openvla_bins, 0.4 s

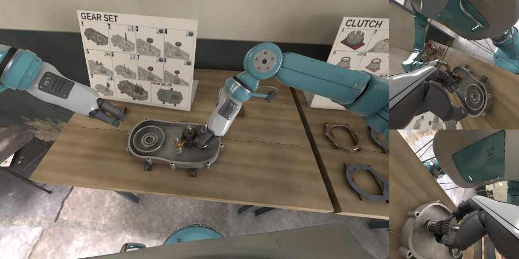R 31 7 456, -40 30 87, -41 78 -46, 36, tips 15 20 124, 24 69 125, 6 72 125. L -215 -29 376, 3 28 96, -97 -22 9, 47, tips 15 -16 125, 24 -78 126, 6 -78 126. Base. Head -6 55. Camera 477, 0 -57 -82

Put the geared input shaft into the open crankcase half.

128 132 133 128 128 128 55 127 128 129 128 128 128 128 128 128 128 128 128 128 128 128 126 128 128 128 128 128 128 128 128 128 128 128 128 128 128
